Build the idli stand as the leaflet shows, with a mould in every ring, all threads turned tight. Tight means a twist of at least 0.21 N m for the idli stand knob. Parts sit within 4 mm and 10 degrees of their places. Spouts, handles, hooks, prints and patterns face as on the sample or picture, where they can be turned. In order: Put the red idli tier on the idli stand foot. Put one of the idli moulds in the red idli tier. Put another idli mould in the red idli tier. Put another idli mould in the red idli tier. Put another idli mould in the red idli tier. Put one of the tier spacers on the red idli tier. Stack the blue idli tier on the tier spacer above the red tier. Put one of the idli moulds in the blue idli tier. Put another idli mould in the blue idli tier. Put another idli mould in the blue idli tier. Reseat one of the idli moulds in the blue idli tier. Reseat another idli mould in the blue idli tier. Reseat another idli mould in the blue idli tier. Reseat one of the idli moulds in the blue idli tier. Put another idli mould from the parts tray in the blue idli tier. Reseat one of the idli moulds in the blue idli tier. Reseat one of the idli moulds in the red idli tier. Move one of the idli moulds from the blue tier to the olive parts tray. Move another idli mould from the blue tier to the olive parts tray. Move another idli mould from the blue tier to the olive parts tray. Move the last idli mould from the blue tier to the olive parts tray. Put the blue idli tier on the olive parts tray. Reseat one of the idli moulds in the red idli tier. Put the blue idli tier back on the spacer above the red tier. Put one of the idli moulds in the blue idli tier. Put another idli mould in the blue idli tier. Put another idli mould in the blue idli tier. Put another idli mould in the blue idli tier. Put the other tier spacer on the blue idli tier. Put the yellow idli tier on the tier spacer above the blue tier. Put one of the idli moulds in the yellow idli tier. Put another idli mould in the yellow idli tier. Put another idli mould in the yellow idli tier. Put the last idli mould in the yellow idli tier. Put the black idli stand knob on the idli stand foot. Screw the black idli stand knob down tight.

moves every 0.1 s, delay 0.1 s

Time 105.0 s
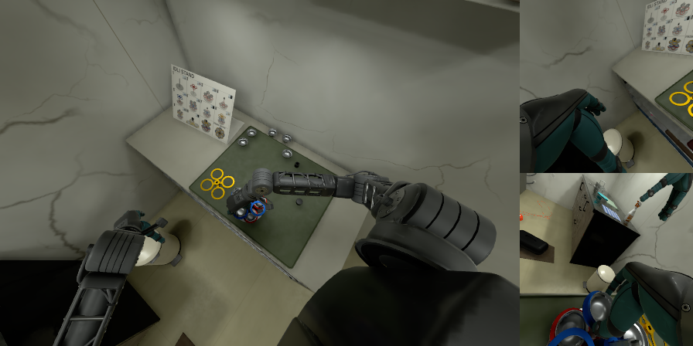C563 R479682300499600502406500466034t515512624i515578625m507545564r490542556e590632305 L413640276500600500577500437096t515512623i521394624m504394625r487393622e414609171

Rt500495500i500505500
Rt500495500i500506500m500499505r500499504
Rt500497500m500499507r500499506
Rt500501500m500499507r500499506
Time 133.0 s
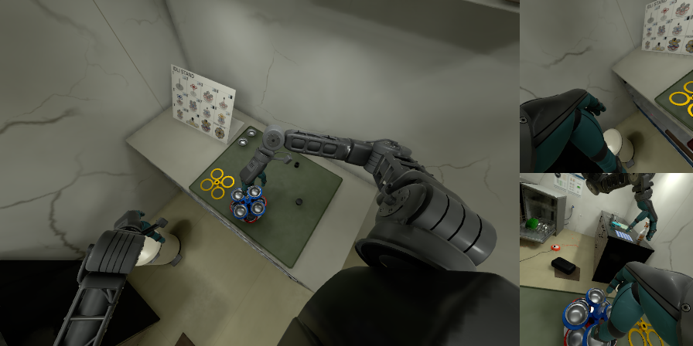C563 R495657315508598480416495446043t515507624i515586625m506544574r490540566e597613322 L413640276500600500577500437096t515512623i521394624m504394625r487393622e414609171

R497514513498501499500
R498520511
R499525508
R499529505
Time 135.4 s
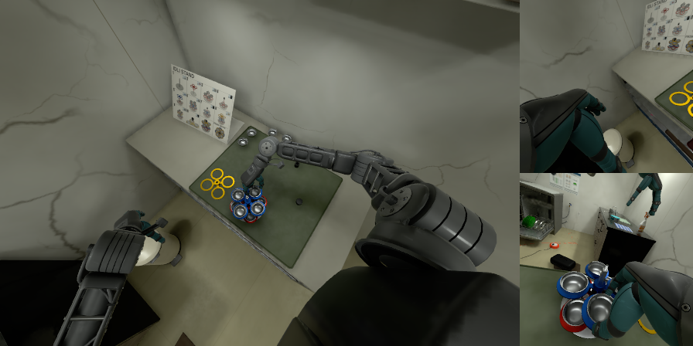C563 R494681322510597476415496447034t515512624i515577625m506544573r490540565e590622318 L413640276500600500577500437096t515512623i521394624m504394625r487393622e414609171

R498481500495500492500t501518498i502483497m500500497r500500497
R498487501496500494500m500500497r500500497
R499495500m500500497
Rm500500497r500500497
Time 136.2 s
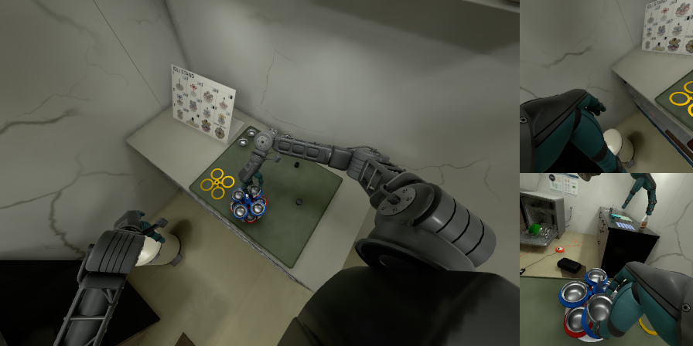C563 R493675322518594471415500448033t515513624i515577625m507544566r490541558e586621321 L413640276500600500577500437096t515512623i521394624m504394625r487393622e414609171

R501517500m500501498r500501499
R501517499501500501500
R500512500
R500507500m500500499r499501499
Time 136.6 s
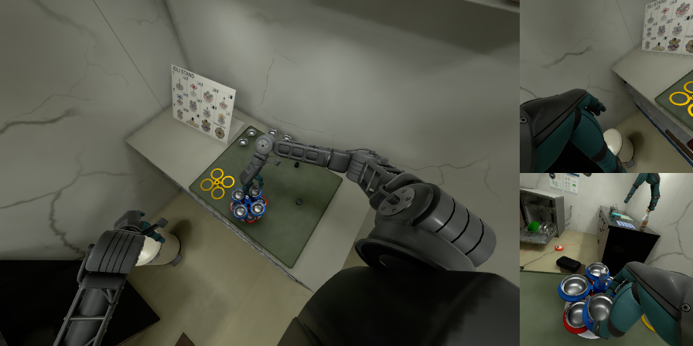C563 R494681322517595472415499448033t515513624i515577625m506545563r490542557e586622319 L413640276500600500577500437096t515512623i521394624m504394625r487393622e414609171

Rt501509499i501492499r500501500
Rt500501500i500500501m500500501r500499500
Rt500498500i500502500m500500501r501499501
Rt500496500i500504500
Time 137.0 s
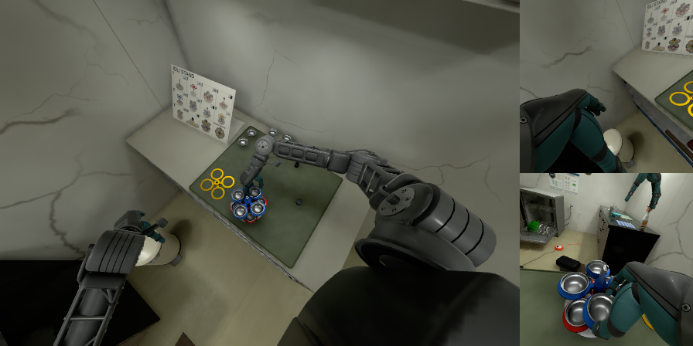C563 R494682322517595472415499448035t515512624i515578626m507545563r490542557e586623319 L413640276500600500577500437096t515512623i521394624m504394625r487393622e414609171

Rt500495500i500507499m500499502r500500502
Rm500499506r500499505
Rt500498500m500499507r500499506
Rt500501500i500501500m500500506r500499506
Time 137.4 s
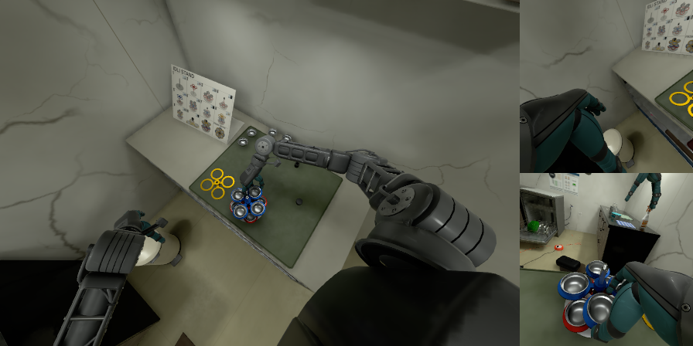C563 R494682322517595472415499448042t515507624i515585625m507544568r490541560e586623319 L413640276500600500577500437096t515512623i521394624m504394625r487393622e414609171

Rt500502500m500500505
Rr500500503
hold
hold
R499495502499501500500t500499500i500501500
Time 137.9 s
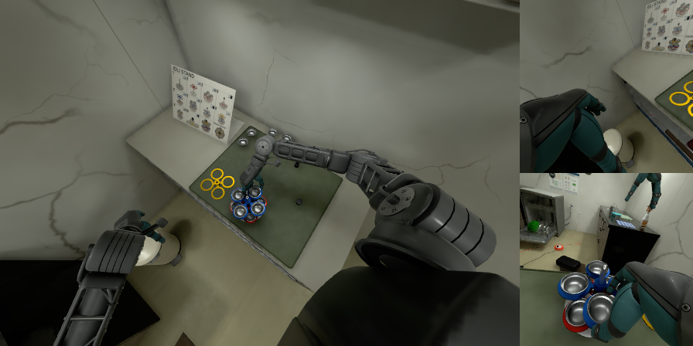C563 R494682322517595472415500448041t515508624i515585625m506543574r490540566e586623319 L413640276500600500577500437096t515512623i521394624m504394625r487393622e414609171

R497489505497502499500
R495487508494504498500
R492489510491505497500t500499500
R490494514488507497500
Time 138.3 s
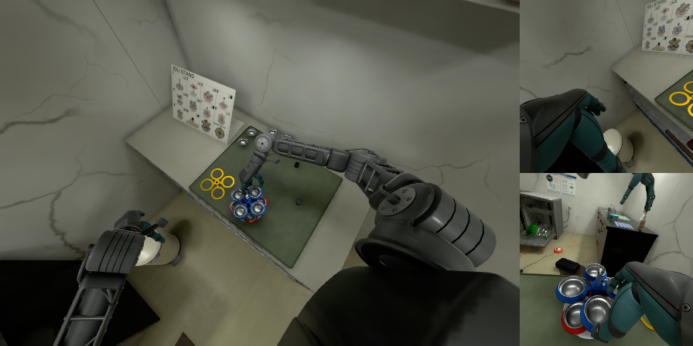C563 R493679323517593468413499450042t515508624i515586625m506544574r490540566e585623320 L413640276500600500577500437096t515512623i521394624m504394625r487393622e414609171

R488497517486508496500
R487500517485508495500
R487502516486508495500
R489505514487508496500
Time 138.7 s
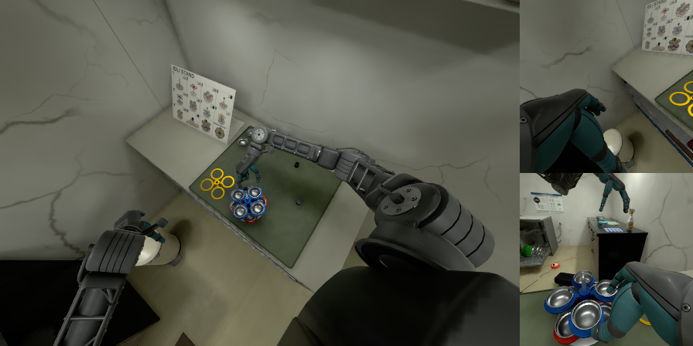C563 R488677329518585450409495460043t515507624i515586625m506544574r490540566e576624321 L413640276500600500577500437096t515512623i521394624m504394625r487393622e414609171

R491508513487508496500
R492511511487507496500
R493514509488507496500
R495517507488507496500
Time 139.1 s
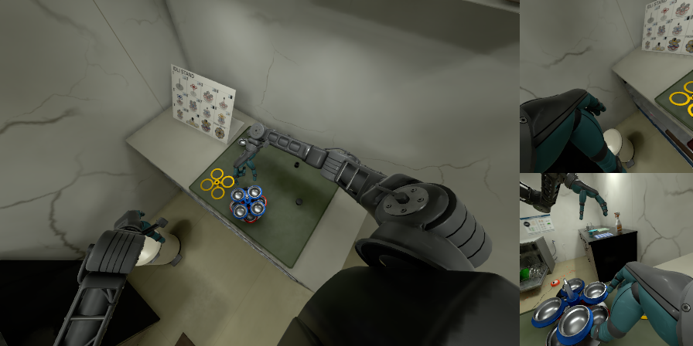C563 R484679334516572433405494471043t515507624i515586625m506544574r490540566e565625321 L413640276500600500577500437096t515512623i521394624m504394625r487393622e414609171

R497520506487508496500
R498523505487508496500
R498523504488507496500
R500516501492504497500
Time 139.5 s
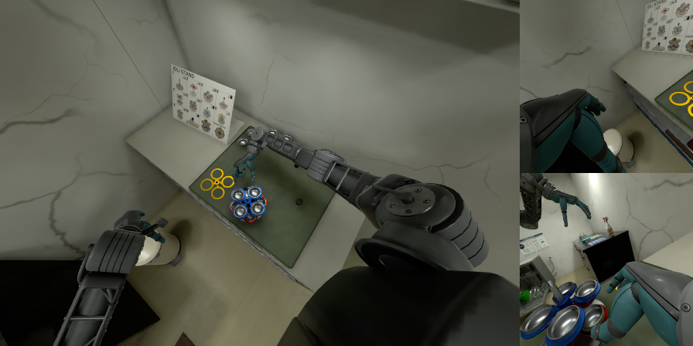C563 R482686336512558419402495482043t515507624i515586625m506544574r490540566e553625320 L413640276500600500577500437096t515512623i521394624m504394625r487393622e414609171

hold
hold
hold
hold
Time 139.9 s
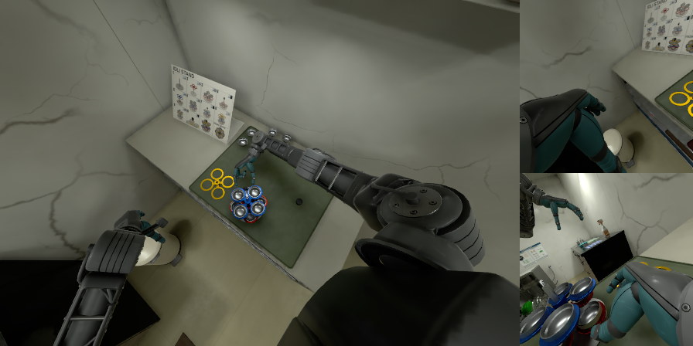C563 R482690336510552415401497486043t515507624i515586625m506544574r490540566e545623320 L413640276500600500577500437096t515512623i521394624m504394625r487393622e414609171

R500503495498500497500
R501505489496499494500
R501506484495499493500
R501506484496499494500
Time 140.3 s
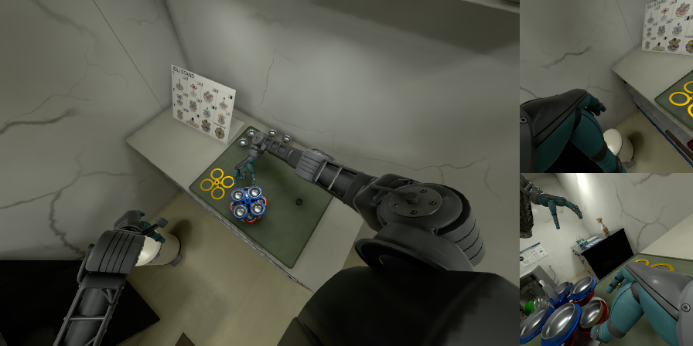C563 R482691334513549414401500486043t515507624i515586625m506544574r490540566e544623320 L413640276500600500577500437096t515512623i521394624m504394625r487393622e414609171

R502506486497500496500
R502504488
R502503490
R502502492
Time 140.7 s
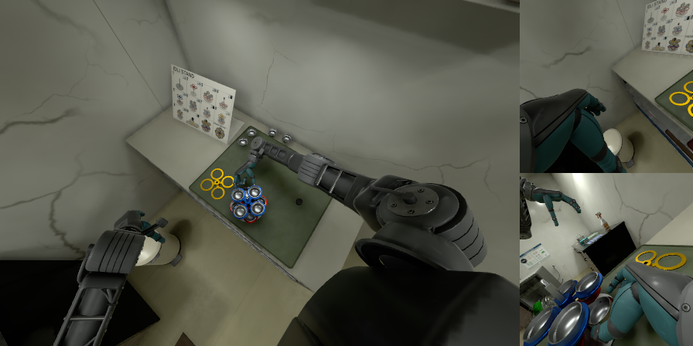C563 R483693328516545412401505485043t515507624i515586625m506544574r490540566e547626317 L413640276500600500577500437096t515512623i521394624m504394625r487393622e414609171

R501501495
hold
hold
Rt500505500i500494500
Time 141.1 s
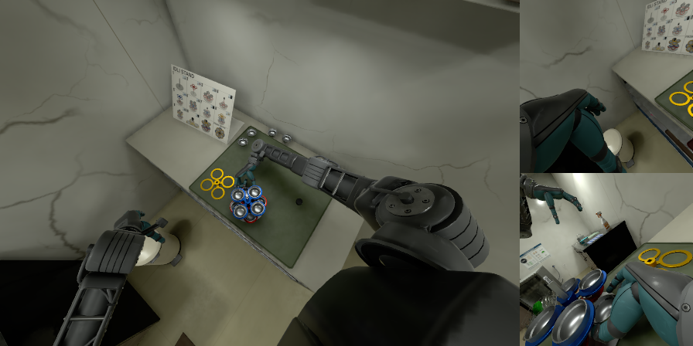C563 R484693326516545412401505485043t515507624i515586625m506544574r490540566e550628316 L413640276500600500577500437096t515512623i521394624m504394625r487393622e414609171

hold
Ri500494500
Rt500499500i500499500
Rt500504500i500496500
Rt501509500i501491500m500500498r500500497
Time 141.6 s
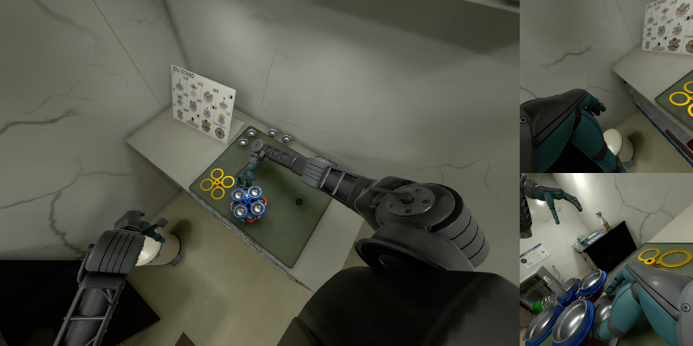C563 R484693326516545412401505485037t515510624i515581625m506544574r490540566e550628316 L413640276500600500577500437096t515512623i521394624m504394625r487393622e414609171

Rt501515499i502486499m500500497
Rm500500497r500500497
Rt501516498i501485498m500500497r500500497
Rm500500497
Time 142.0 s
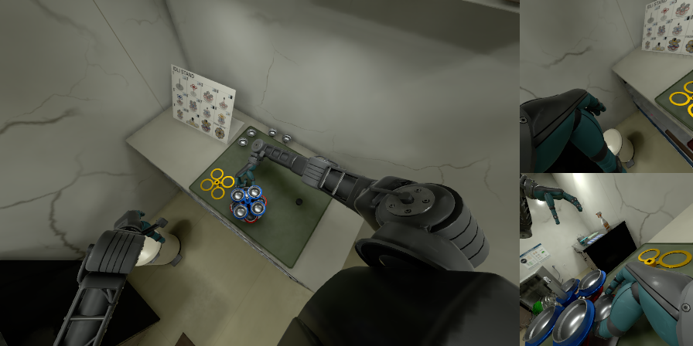C563 R483693326516545412401505485033t515513624i516578625m506544571r491540563e550628316 L413640276500600500577500437096t515512623i521394624m504394625r487393622e414609171

Rm500500497r500500497
Rm500500497r500500497
hold
R500501500498500502500m500500497r499501497
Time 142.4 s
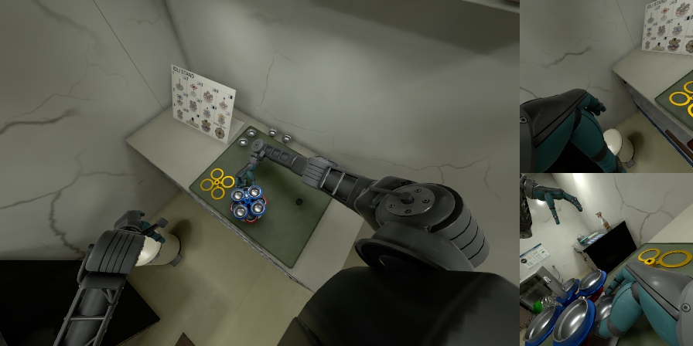C563 R484693326516545412401505485032t515513624i516578626m507544567r491540560e550628316 L413640276500600500577500437096t515512623i521394624m504394625r487393622e414609171

R500500500497500504500
R500500500496500505500
R500500500496500505500m500501498r500501499
R499501499496500504500
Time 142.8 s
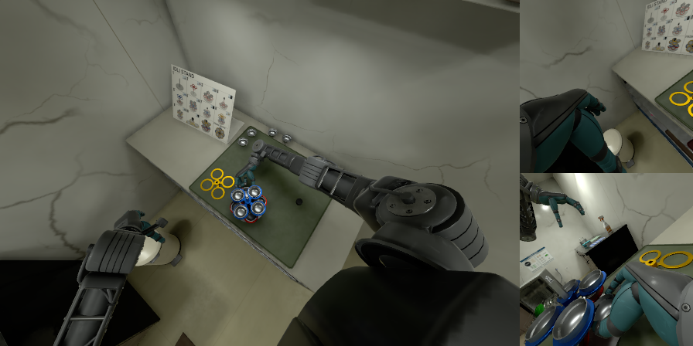C563 R484693326514542411401500485032t516514624i515578626m507544565r490541557e547627316 L413640276500600500577500437096t515512623i521394624m504394625r487393622e414609171

R499501499497500503500
R499500498
R499500498499500501500
hold
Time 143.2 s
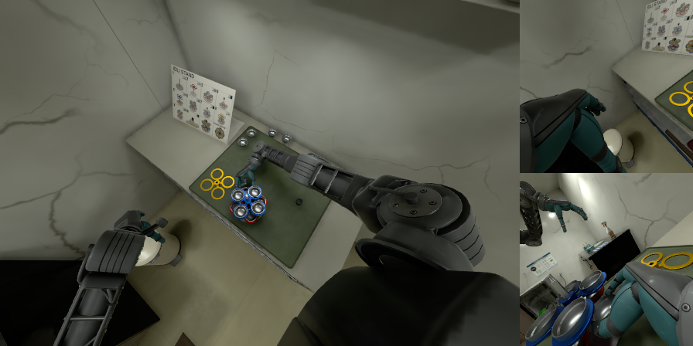C563 R483693326512539409401496485033t516513624i515577626m507545563r490542556e540625317 L413640276500600501577500437096t515512623i521394624m504394625r487393622e414609171

hold
hold
hold
hold
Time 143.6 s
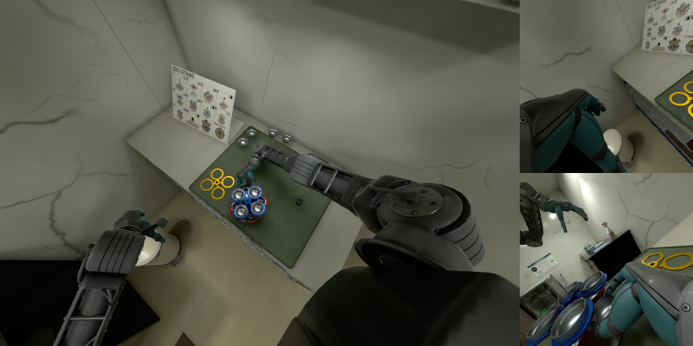C563 R483693325512539409401495485033t516513624i515577626m507545563r490542556e540624317 L413640276500600501577500437096t515512623i521394624m504394625r487393622e414609171

Rt499512499i501489498r500501500
Rt499510499i501491498
R501501498t499508499i501492499
Rt500507499i501493499
R501502499t499506500i500494500m500500501r500500501
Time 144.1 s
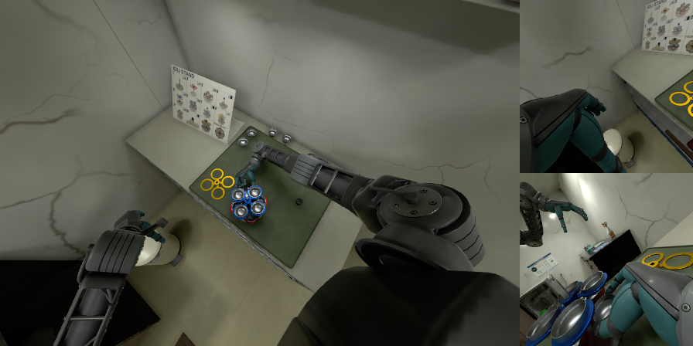C563 R483693325512539409401495485033t515513624i515578625m507545563r490543556e540625317 L413640276500600500577500437096t515512623i521394624m504394625r487393622e414609171

R501502500m500500502r500499502
Rt499505500i500494500
Ri501495499m500500502r500499502
Rm500499502
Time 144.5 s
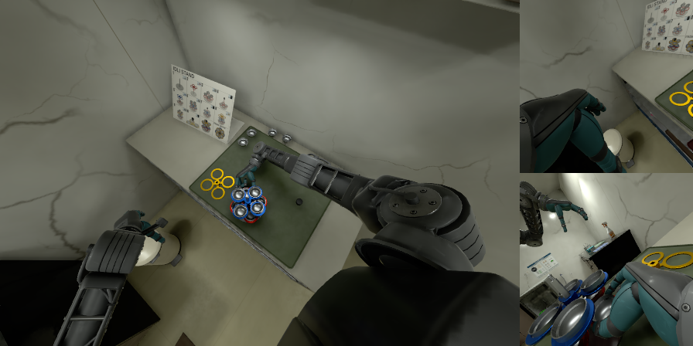C563 R484694325512539409401495485034t515513625i515578626m507545565r490542558e540625317 L413640276500600500577500437096t515512623i521394624m504394625r487393622e414609171

hold
Rr500500501
Ri500495500m500500501
R500500500t499504500
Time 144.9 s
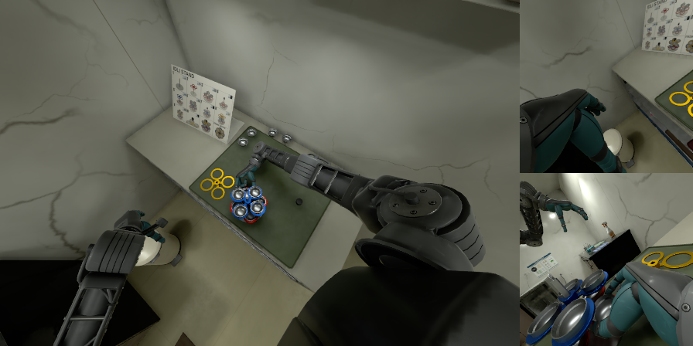C563 R484694325512539409401495485033t515513625i515578625m507544566r490542559e540625317 L413640276500600500577500437096t515512623i521394624m504394625r487393622e414609171

R500499500m500500501
Rt499503500i500496500
R500499500t500501500i500499500
R500499500t500499500i500501500m500500499
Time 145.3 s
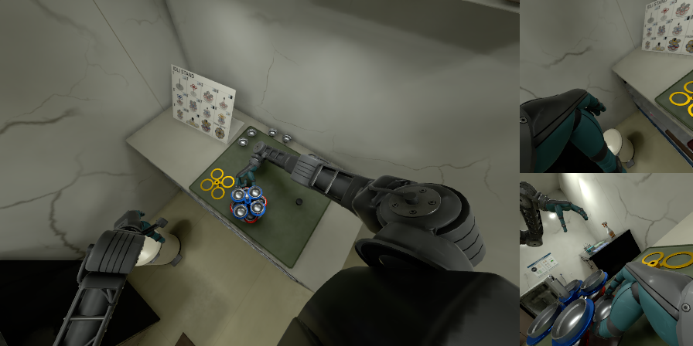C563 R484694325512539409401495485034t515512625i515578625m507544567r490542560e541625317 L413640276500600500577500437096t515512623i521394624m504394625r487393622e414609171

Rt500497500i500503500
Rt500495500i501505500
Rt499494500i500507500m500500503r500499503
Ri500505500m500500505r500499505
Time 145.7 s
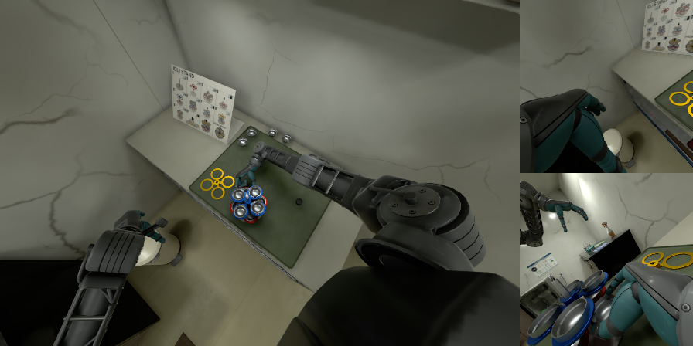C563 R484693325512539409401495485038t516510625i515581626m507544567r490542560e541625317 L413640276500600500577500437096t515512623i521394624m504394625r487393622e414609171

Rt500499500m500500506r500499505
Rt500501500
Rt500502500m500500503
Rr500500501
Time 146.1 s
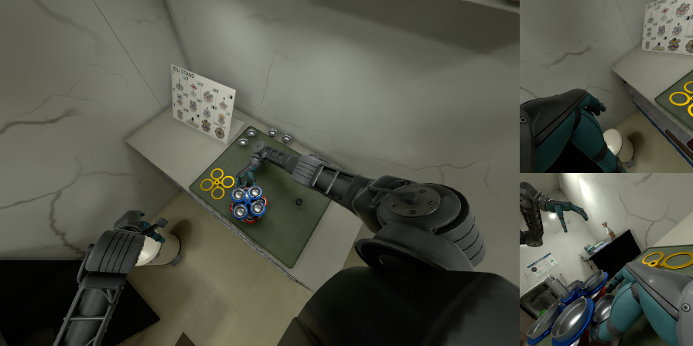C563 R484693325512539409401495485043t515506625i515586626m507544573r490541565e541625317 L413640276500600500577500437096t515512623i521394624m504394625r487393622e414609171

hold
hold
R499499504502500500500
R499498509504500500500
R498495514507501499500
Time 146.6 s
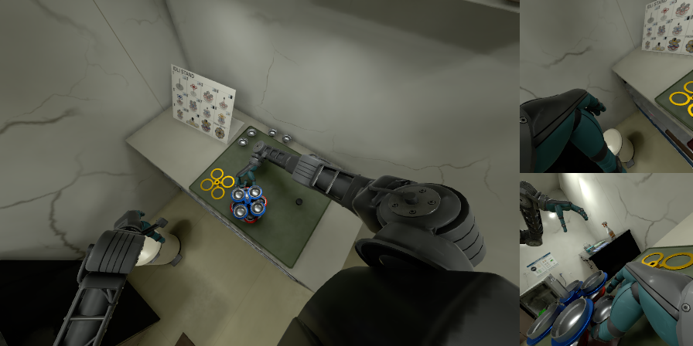C563 R483693326512540409401495485042t515507625i515586626m507543574r490541566e542625317 L413640276500600500577500437096t515512623i521394624m504394625r487393622e414609171

R498493516509501498500
R498491517511501498500
R497490517510501499500
R498493512506501499500
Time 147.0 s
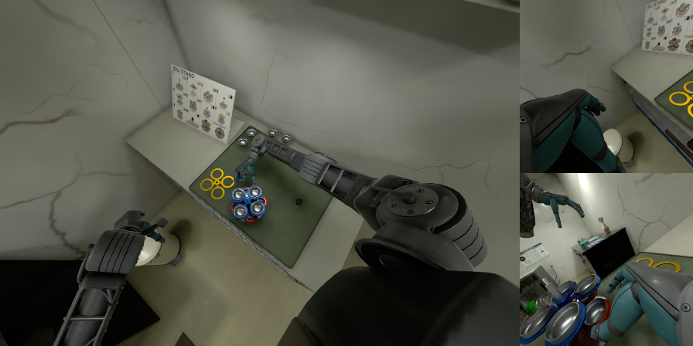C563 R482691333512551415401499486042t515508625i515586626m507544574r490541566e548626318 L413640276500600500577500437096t515512623i521394624m504394625r487393622e414609171

R500497505
R500500500501500500500
hold
hold
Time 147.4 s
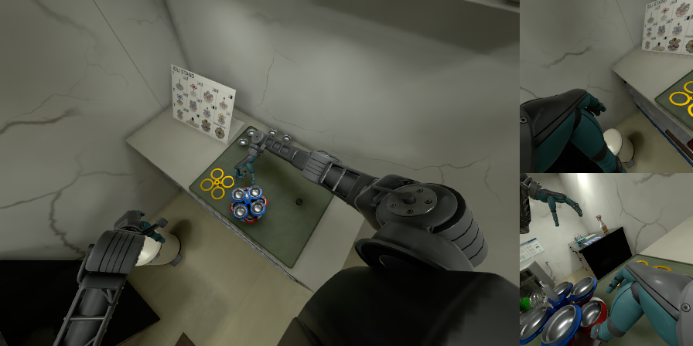C563 R482689335512555417401500486042t515508625i515586626m507543574r490541566e550625320 L413640276500600500577500437096t515512623i521394624m504394625r487393622e414609171

hold
R499495506502501500500t500502500i500497500m500500499
R498491511505503500500t500498500i500501500m499500500
R498487512508504500500t500503500i500496500m500500499r500500499
R498487507509505499500t500499500i500501500m500500501r500499500
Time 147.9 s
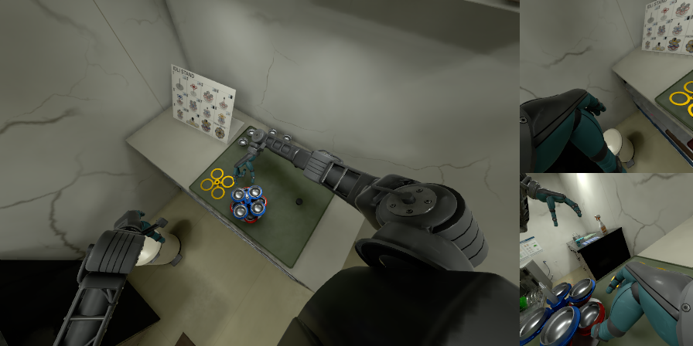C563 R482688337511557419401501488041t515508625i515585626m506544574r490541566e552625320 L413640276500600500577500437096t515512623i521394624m504394625r487393622e414609171

R497486499510505499500i500501500e535502500
R496486494512506499500r500500501
R496487488514507499500
R495487484516508500500
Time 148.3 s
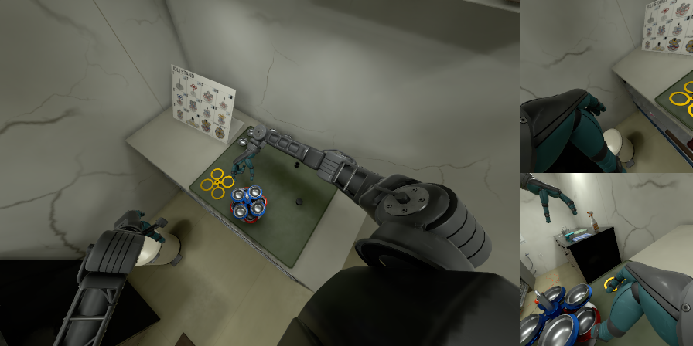C563 R480683338506568427400503495042t515508625i515586626m506543575r490540566e566626320 L413640276500600501577500437096t515512623i521394624m504394625r487393622e414609171

R495488481517508500500
R496489480517508500500
R496490480517508499500
R496490479516508499500
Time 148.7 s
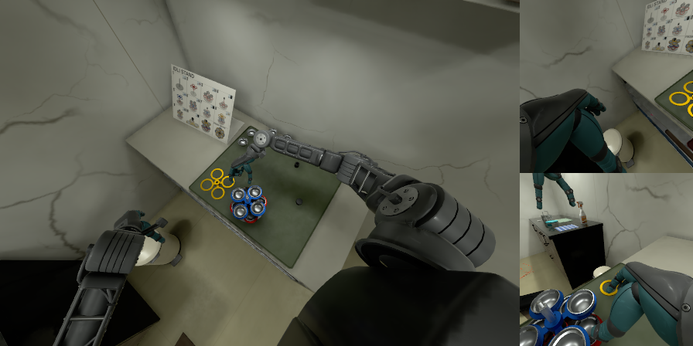C563 R478679332500583445400504507042t515507625i515586626m506544575r490540566e581625318 L413640276500600500577500437096t515512623i521394624m504394625r487393622e414609171

R495490477516508500500
R495492477516508500500
R495496478514507500500
R496499483511505500500
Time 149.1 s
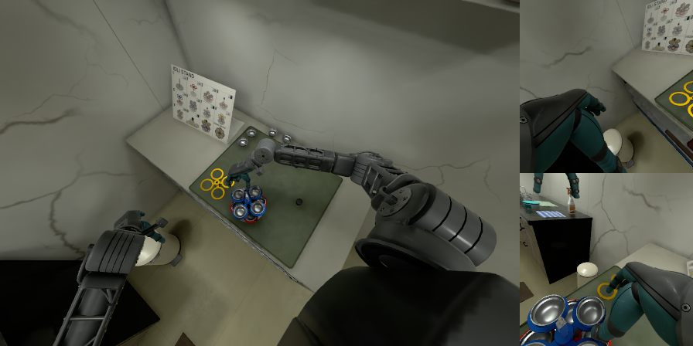C563 R476676323495594466402502519043t515507625i515586626m506544575r490540566e590623317 L413640276500600500577500437096t515512623i521394624m504394625r487393622e414609171

R498500491506503500500
R499500497
hold
hold
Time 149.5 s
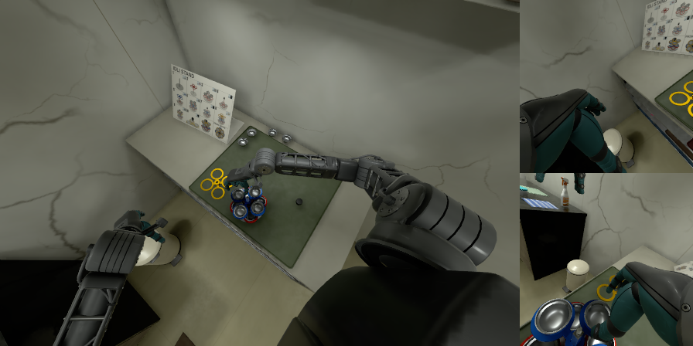C563 R475675319493597476403499524043t515507625i515586626m506544575r490540566e592624315 L413640276500600500577500437096t515512623i521394624m504394625r487393622e414609171

hold
R501508500
R502514500
R502518499
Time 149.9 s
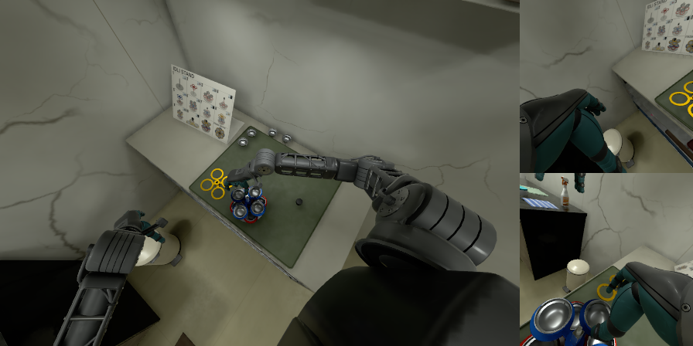C563 R475677319494597475403500524043t515507625i515586626m506544575r490540566e591624315 L413640276500600501577500437096t515512623i521394624m504394625r487393622e414609171

R501515499
R500511500
R500507501
hold
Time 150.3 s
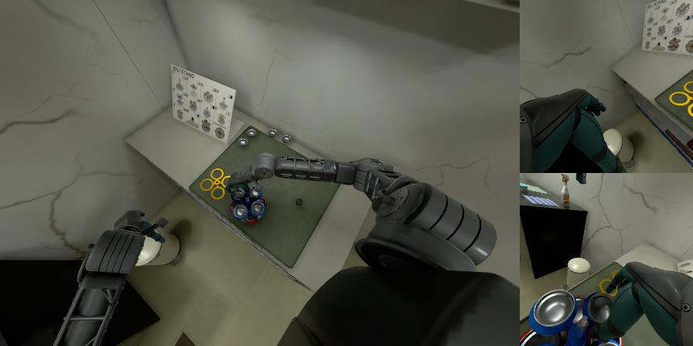C563 R476683319494597475403500524043t515507625i515586626m506544575r490540566e591626313 L413640276500600500577500437096t515512623i521394624m504394625r487393622e414609171

hold
Rt500498500i500496500
hold
Ri500496500
Rt499499500i500495500
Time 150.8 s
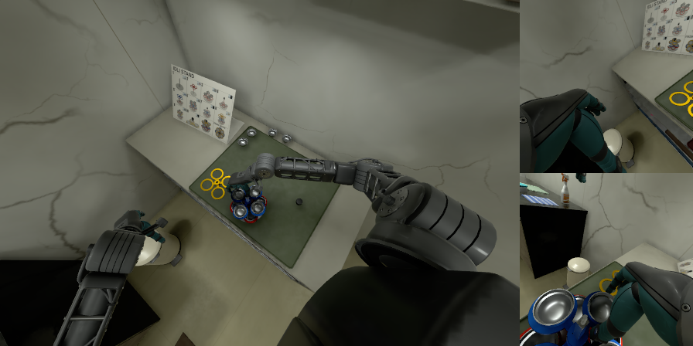C563 R476683319494597475403500524043t516505625i515583626m506544575r490540566e591626313 L413640276500600500577500437096t515512623i521394624m504394625r487393622e414609171

Rt499501500i500498500m500500499
Rt499503500i500498500m500500497r500500498
Rt500504500i500498500r500500497
R500496500499500500500m500500497
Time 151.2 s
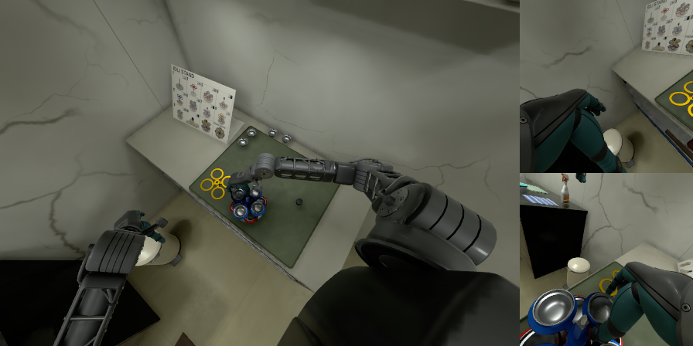C563 R476683319494597475403500524041t515506625i515581626m506544573r490540565e591626313 L413640276500600500577500437096t515512623i521394624m504394625r487393622e414609171

R500492500497500500500t500503500i500497500m500500497r500500497
R499489501494500501500t500504500i500497500
R499489501492500502500i500497500
R500492500t500504500i500497500r500501499
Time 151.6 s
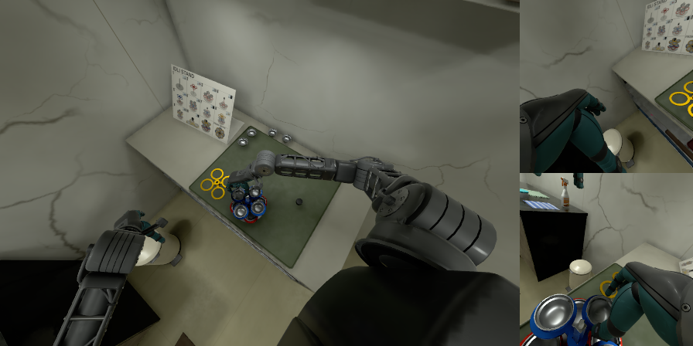C563 R476680319493595470403500524036t515510625i515577626m506544569r490540562e591625314 L413640276500600500577500437096t515512623i521394624m504394625r487393622e414609171

Rt500500499m500500503r500500502
R500500499t500504500i500494500m500500505r500500505
Rt500505500i500494500
R500500500i500494500
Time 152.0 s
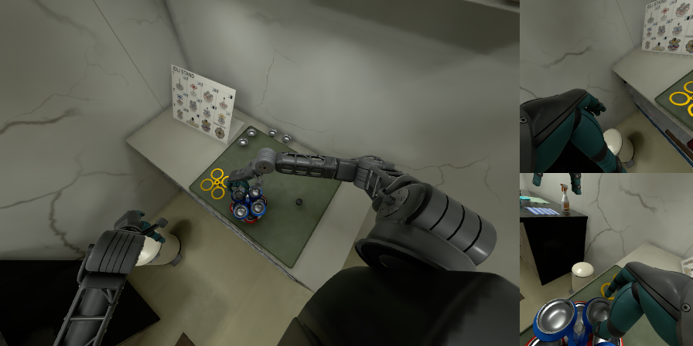C563 R476678319492594467403500524030t515513624i515573626m506543573r490540565e592624315 L413640276500600500577500437096t515512623i521394624m504394625r487393622e414609171

Rt500505500i500494500
Rt500505500i500494500
Rt500505500i500494500
Rt500505500i500494500
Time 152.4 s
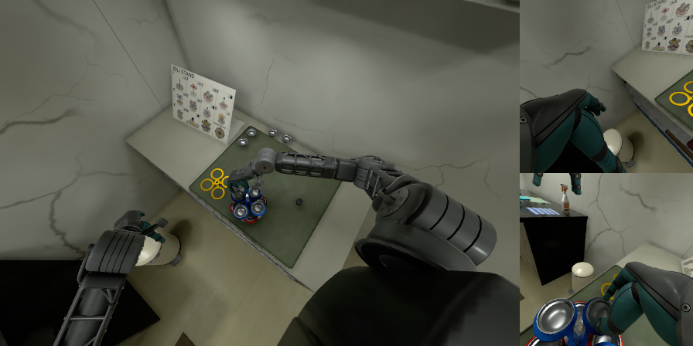C563 R476678319492594467403500524021t515519625i515566626m506543574r490541566e592624315 L413640276500600500577500437096t515512623i521394624m504394625r487393622e414609171

Rt500505500i501493500
Rt500505500i501493500
Rt500505500i501493500
Rt500506500i501493500
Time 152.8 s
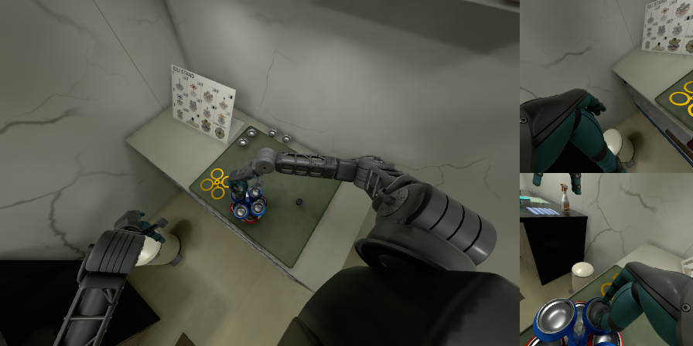C563 R476678319492594467403500524011t515525625i516558626m506544574r490541566e592624315 L413640276500600500577500437096t515512623i521394624m504394625r487393622e414609171

Rt500506500i501494499
Rt500506500
Rt500506500
R498499498500500499500t500506500
